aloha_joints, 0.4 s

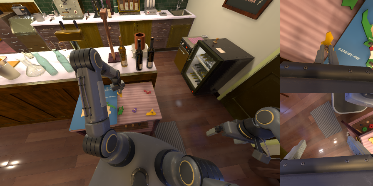R joints -5 -21 -16 126 -27 73 -2, 236 -330 287, 0 0 -100, 0 100 0, 110. L joints 5 42 -18 95 -10 38 37, 482 340 75, 1 0 -100, -74 68 -1, 10. Torso joints 494. Base. Camera 42 20 766, 56 16 -81, 28 -96 0
[0.088, 0.735, -0.323, 1.650, -0.179, 0.671, 0.641, 0.09, -0.095, -0.373, -0.280, 2.208, -0.469, 1.266, -0.032, 1.00, 0.494, 0.000, 0.000, 0.000]

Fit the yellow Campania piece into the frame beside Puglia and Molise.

[0.258, 0.568, -0.387, 1.871, -0.170, 0.552, 0.567, 0.06, -0.095, -0.372, -0.280, 2.208, -0.470, 1.264, -0.032, 1.00, 0.494, 0.000, 0.000, 0.000]
